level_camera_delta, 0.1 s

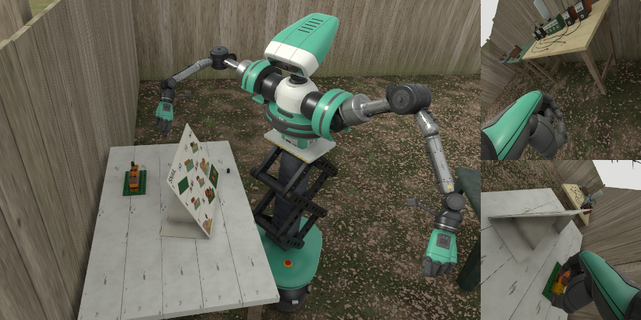R -302 814 1419, -25 96 -8, 24 -2 -97, 24, tips 15 20 124, 15 74 125, 7 44 74, -10 40 65, -21 39 58. L 591 827 696, 1 100 1, 40 -1 92, 0, tips 17 -37 106, 18 -57 108, 6 -43 74, -10 -40 66, -21 -39 59. Base. Camera 1001, 3 55 83, 100 -5 0

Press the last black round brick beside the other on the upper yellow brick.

R548516536501488500501t500500500i500500500m500500500r500500501l500499501 L500500500500500500501t500499500i500500500m500500500l500500500 B500500500
